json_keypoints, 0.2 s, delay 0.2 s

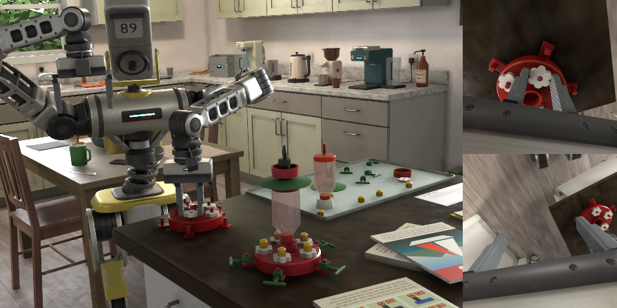R 291 -178 305, 0 0 -100, 0 100 0, 110. L 484 19 58, 0 0 -100, -40 -92 0, 35. Base. Camera 1742 -346 486, -91 34 -22, 36 93 -5
{"right": {"points": [290.7, -178.1, 424.7, 290.8, -242.9, 304.6, 290.9, -112.9, 304.8]}, "left": {"points": [484.3, 19.3, 178.0, 473.1, -6.0, 58.1, 494.8, 44.2, 57.9]}, "base": [0.0, 0.0, 0.000]}

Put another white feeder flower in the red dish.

{"left": {"points": [484.1, 18.9, 168.7, 474.0, -4.1, 48.8, 493.8, 41.6, 48.7]}}
